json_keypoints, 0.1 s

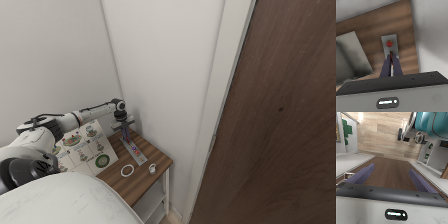R 295 -304 376, 0 0 -100, 0 100 0, 128. L 375 611 42, 0 0 -100, 99 -14 0, 8. Base. Head 40 32. Camera 139 58 590, 65 55 -53, 64 -77 0
{"right": {"points": [295.5, -304.4, 496.2, 295.4, -378.3, 376.1, 295.6, -230.3, 376.3]}, "left": {"points": [375.0, 611.1, 162.1, 388.5, 609.1, 42.1, 361.2, 612.9, 42.1]}, "base": [0.0, 0.0, 0.000], "head": [0.698, 0.559]}

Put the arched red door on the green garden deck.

{"left": {"points": [374.9, 610.9, 162.2, 384.9, 609.6, 42.2, 364.9, 612.4, 42.2]}, "base": [-0.2, 0.0, 0.000], "head": [0.697, 0.559]}
